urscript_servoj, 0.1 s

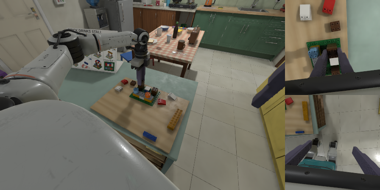R joints 138 25 -100 96 -46 97 -110, 363 -84 370, 0 0 -100, 0 -100 0, 128. L joints 87 55 -91 71 -90 87 -61, 536 420 78, 0 0 -100, 97 23 0, 31. Torso joints 370. Base. Head 41 45. Camera 131 53 511, 53 46 -71, 66 -75 0
servoj([2.4045, 0.4430, -1.7405, 1.6739, -0.8069, 1.6998, -1.9258]) # right
rq_move(0) # right
servoj([1.5248, 0.9609, -1.5895, 1.2421, -1.5794, 1.5115, -1.0608]) # left
rq_move(194) # left
set_torso([0.370])
set_base([0.000, 0.000, 0.0000])
set_head([0.7198, 0.7923])

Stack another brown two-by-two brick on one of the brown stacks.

servoj([2.4033, 0.4406, -1.7411, 1.6706, -0.8074, 1.7002, -1.9267]) # right
servoj([1.5144, 0.9593, -1.5911, 1.2369, -1.5810, 1.5007, -1.0639]) # left
rq_move(216) # left
set_base([0.000, 0.000, 0.0001])
